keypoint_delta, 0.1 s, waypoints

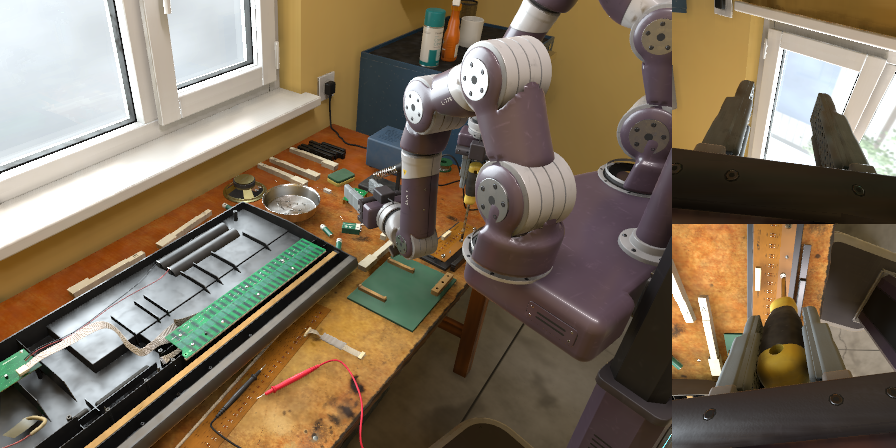R 329 610 1057, 0 100 -1, 92 -1 -40, 33. L 77 620 1031, -44 6 90, -90 0 -44, 50. Base. Camera 1553, 2 57 82, 100 -4 0

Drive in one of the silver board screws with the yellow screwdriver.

R500506500529500478472501524 L498501499502498502503498500 B500500500
